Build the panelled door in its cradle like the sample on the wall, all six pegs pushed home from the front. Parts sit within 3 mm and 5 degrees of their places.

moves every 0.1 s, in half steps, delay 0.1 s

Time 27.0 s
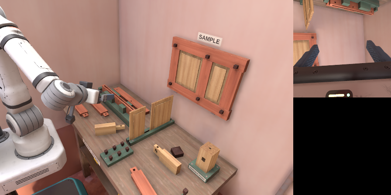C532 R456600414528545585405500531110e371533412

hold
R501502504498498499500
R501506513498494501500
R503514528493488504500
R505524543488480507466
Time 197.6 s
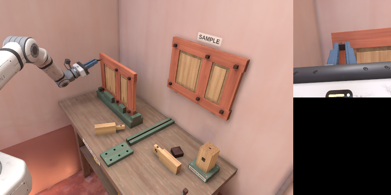C532 R427609528573468560563501423013e383563427

R510498510498498504500
R513496510497498505500
R512496508497500505500
R506500508
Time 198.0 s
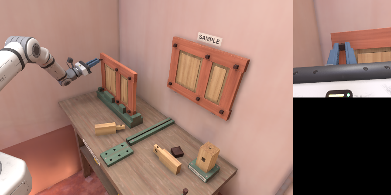C532 R429608530573471561564501423013e384563427

R505500503
R507500499
R511500501
R509500505
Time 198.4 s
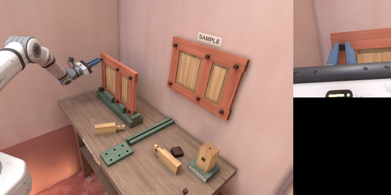C532 R430608531574471561564501423013e385563427

hold
hold
hold
R509500505
R516500510
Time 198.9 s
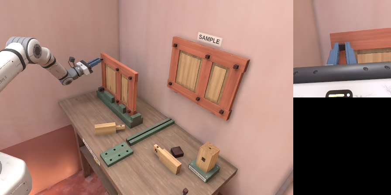C532 R431608532574471561564501423013e386563427

R520500512
R519500511
R517500509
R517500509
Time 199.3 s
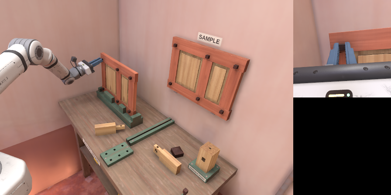C532 R433608533574471561564501423013e387565427

hold
hold
R500500497
R491500492500500500510
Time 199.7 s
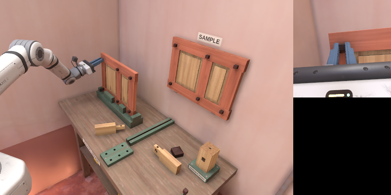C532 R434608534574471561564501423013e387566427

R491500492500500500508
hold
hold
R497500500
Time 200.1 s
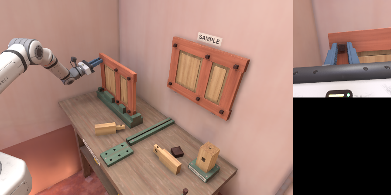C532 R433608533574471561564501423021e387564427

R491500495
R484498487500500500540
R470496475500500500540
R457490465500500500540
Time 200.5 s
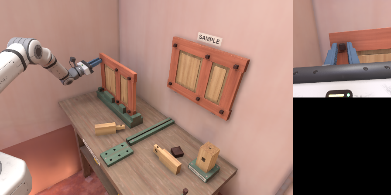C532 R431608532574471561564501423021e386563427

R443486454500500500540
R435480447500500500540
R439482449500502500535
R448484457
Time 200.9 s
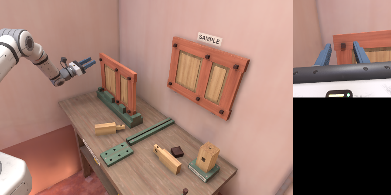C532 R420606523573471562564501424054e379554424

R465490469
R478492482
R491496492500500500500
R498498497
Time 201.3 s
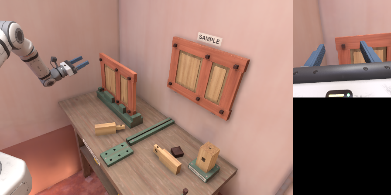C532 R412604516574471561564501423080e374548422

hold
hold
hold
hold
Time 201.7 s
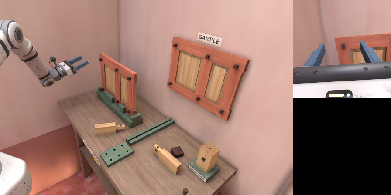C532 R412603516574471561564501423080e374548422

hold
hold
hold
hold
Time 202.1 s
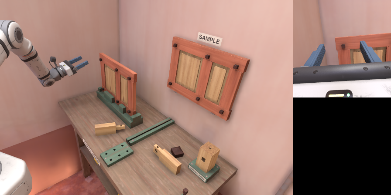C532 R412603516574471561564501423080e374548422

hold
hold
hold
hold
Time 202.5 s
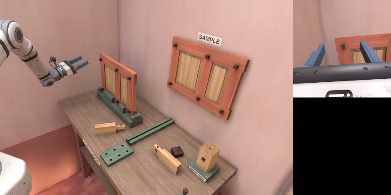C532 R412603516574471561564501423080e374548422

done
